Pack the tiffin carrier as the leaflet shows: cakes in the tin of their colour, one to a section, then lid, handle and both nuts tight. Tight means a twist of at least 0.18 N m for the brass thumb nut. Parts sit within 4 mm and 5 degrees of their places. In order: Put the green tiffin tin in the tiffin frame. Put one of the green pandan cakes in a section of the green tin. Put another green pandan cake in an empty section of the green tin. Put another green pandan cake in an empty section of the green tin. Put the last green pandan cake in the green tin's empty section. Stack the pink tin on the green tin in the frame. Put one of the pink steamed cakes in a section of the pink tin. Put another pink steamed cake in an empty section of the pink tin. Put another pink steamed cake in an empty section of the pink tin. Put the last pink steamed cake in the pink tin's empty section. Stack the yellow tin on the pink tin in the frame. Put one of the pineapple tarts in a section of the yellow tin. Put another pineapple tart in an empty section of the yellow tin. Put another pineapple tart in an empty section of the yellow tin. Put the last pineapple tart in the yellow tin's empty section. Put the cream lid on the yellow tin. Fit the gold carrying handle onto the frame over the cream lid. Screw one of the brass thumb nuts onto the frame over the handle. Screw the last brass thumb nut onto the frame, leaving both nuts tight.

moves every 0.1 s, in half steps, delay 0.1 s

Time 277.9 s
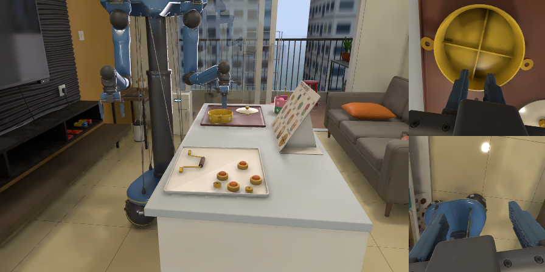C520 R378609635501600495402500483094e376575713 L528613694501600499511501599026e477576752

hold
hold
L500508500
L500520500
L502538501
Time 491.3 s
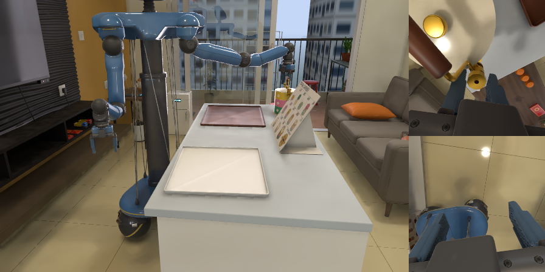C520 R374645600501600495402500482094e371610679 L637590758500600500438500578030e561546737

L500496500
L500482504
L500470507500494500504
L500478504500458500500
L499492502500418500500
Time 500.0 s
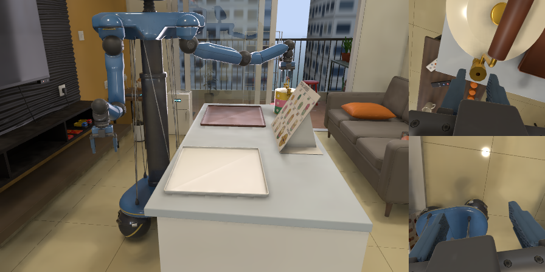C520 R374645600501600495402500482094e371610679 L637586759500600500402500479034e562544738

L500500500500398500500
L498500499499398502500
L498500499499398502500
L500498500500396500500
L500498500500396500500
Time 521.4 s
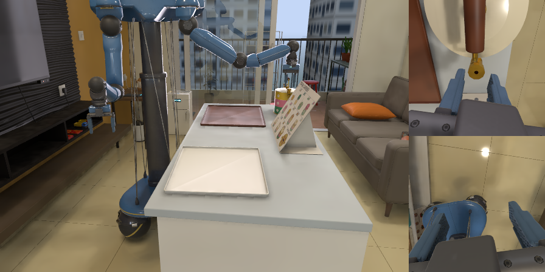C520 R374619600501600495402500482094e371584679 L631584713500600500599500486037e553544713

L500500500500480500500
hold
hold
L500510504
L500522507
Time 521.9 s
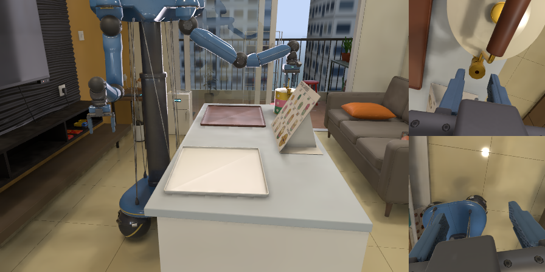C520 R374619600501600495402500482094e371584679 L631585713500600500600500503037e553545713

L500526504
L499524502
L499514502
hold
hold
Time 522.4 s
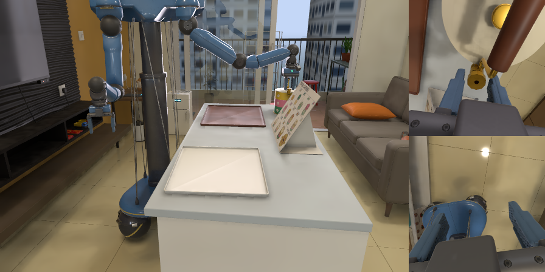C520 R374619600501600495402500482094e371584679 L631590714500600500600500503037e552546714

L500500500500500500463
hold
hold
hold
hold
hold
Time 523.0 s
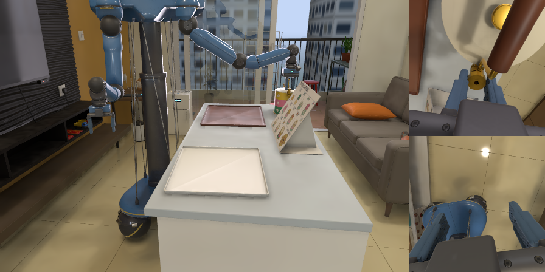C520 R374619600501600495402500482094e371584679 L631590714500600500600500503027e552546714

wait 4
L500498500500534500500
L500498500500566500500
L500498500500578500500
L500498500500572500500
L500498500500546500500
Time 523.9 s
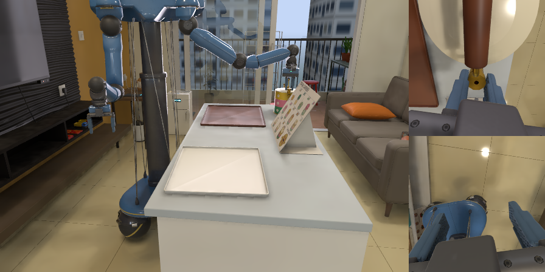C520 R374619600501600495402500482094e371584679 L631590714500600500591500458025e552546714

hold
hold
hold
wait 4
L499498497500534500500
L499498497499568497500
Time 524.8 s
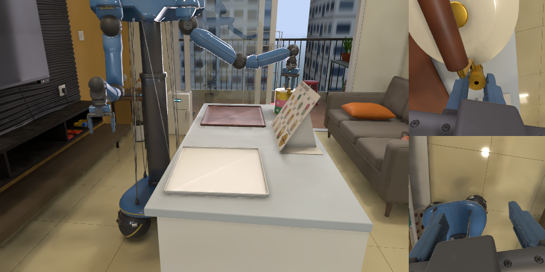C520 R374618600501600495402500482094e371584679 L631590714500600500583500445026e552546714

L500498500499580497500
L502498501500576500500
L502498501500548500500
R500500500 L501498498500518500500
hold
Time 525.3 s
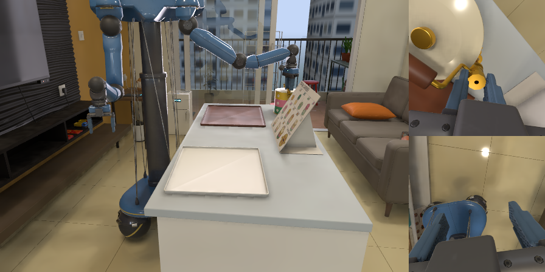C520 R374618600501600495402500482094e371584679 L631590714500600500540500408026e552546714

hold
L498498499500532500500
L498498499500564500500
L500498500500578500500
L501498498498576499500
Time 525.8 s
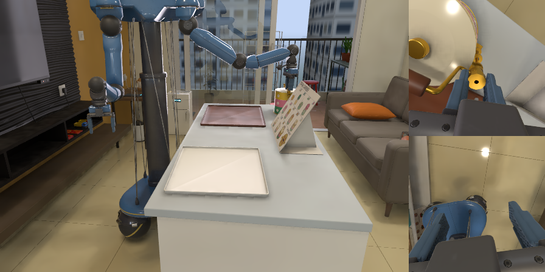C520 R374619600501600495402500482094e371584679 L631590714500600500511500401027e552546714

L501498498498548499500
L500498500500518500500
hold
hold
L498498499500500500510
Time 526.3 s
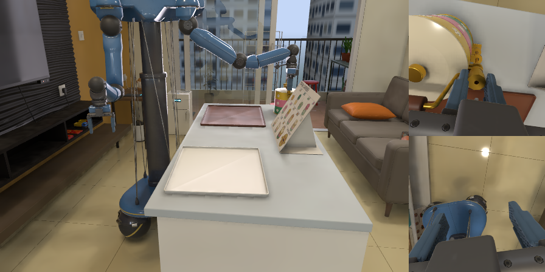C520 R374619600501600495402500482094e371584679 L631590714500600500482500402027e552546714

L498498499500500500504
hold
hold
L500494500
L500486500
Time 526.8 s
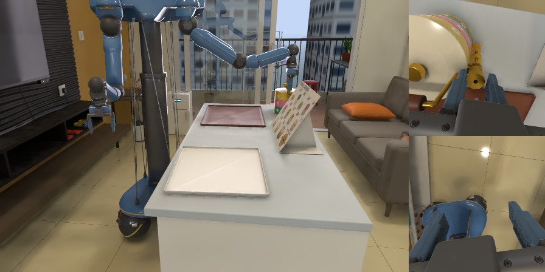C520 R374619600501600495402500482094e371584679 L631589713500600500482500402031e552546714

L499476497
L499474497
L501474498502500494500
L503474499500500486500
L504460498500500478500
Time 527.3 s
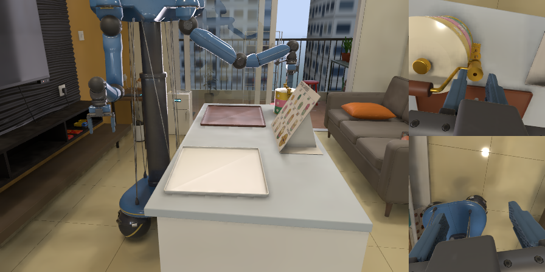C520 R374619600501600495402500482094e371584679 L631583713505600500482501402031e551547713

L504438500501500477500
L502424501501500477500
L494420501500500478500
L484436499501500477540
L474464500501500472540
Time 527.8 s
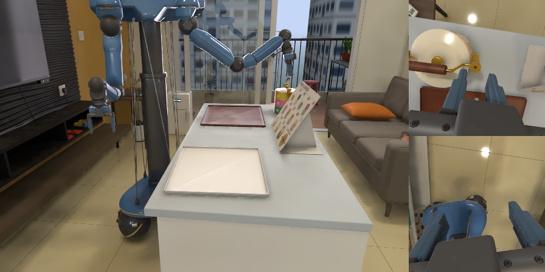C520 R374619600501600495402500482094e371584679 L630564713528596500483504402031e547552713

L462488500499500471540
L451498499500500474540
L443504499501500477540
L441506500501500479540
L442506498500500481540
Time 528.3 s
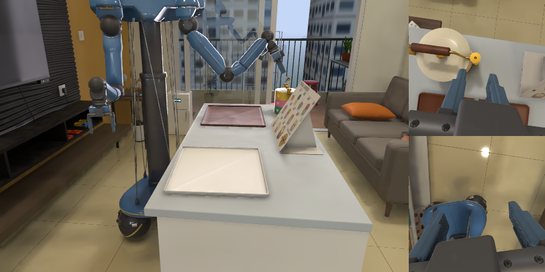C520 R374619600501600495402500482094e371584679 L617563713550586499484508402048e530568713

L442506498501500484532
L451506499501500491500
L465506499499500502500
L479506499500500507500
L492504502
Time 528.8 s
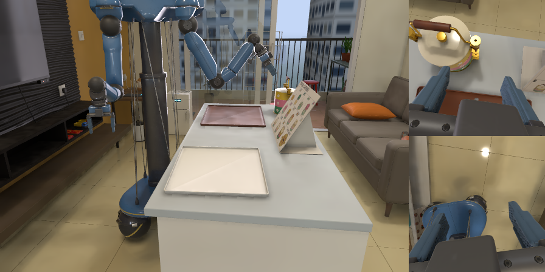C520 R374619600501600495402500482094e371584679 L605564713555583500485509402080e519575713

hold
hold
hold
hold
hold
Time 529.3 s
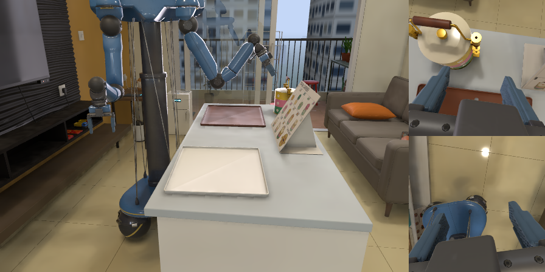C520 R374619600501600495402500482094e371584679 L605565713554584500485510402080e520575713

hold
hold
hold
L500500500
hold
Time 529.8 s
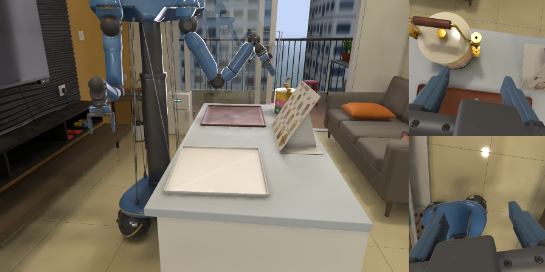C520 R374619600501600495402500482094e371584679 L605565713554584500485510402080e520575713

hold
hold
hold
hold
hold
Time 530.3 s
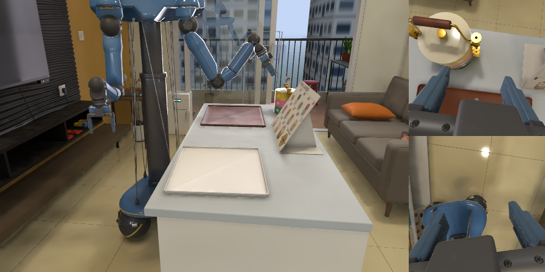C520 R374619600501600495402500482094e371584679 L605565713554584500485510402080e520575713

done
